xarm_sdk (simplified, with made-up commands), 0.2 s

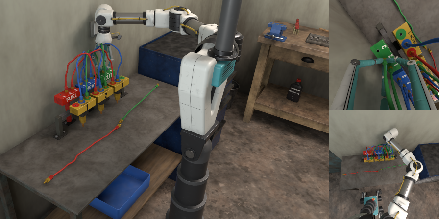R 693 -347 189, 4 1 -100, -42 91 -1, 6, tips 0 -9 197, 8 6 197, -8 5 197. Base. Camera -289 876 929, 38 -76 -53, -87 -49 8
arm.set_servo_cartesian([693.3, -346.7, 188.8, -179.3, 2.2, -155.0])
arm.set_gripper_position(29)
arm.move_thumb(0.0, -8.6, 197.4)
arm.move_index(8.1, 6.1, 197.2)
arm.move_middle(-7.8, 5.3, 197.3)
base.move(0.0, 0.0, 0.0)

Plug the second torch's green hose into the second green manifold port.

arm.set_servo_cartesian([694.2, -349.4, 185.9, -178.9, 2.0, -155.1])
arm.set_gripper_position(241)
arm.move_thumb(0.0, 22.4, 183.1)
arm.move_index(-30.5, -18.4, 174.7)
arm.move_middle(31.2, -18.3, 173.9)
base.move(0.1, -0.1, 0.0)
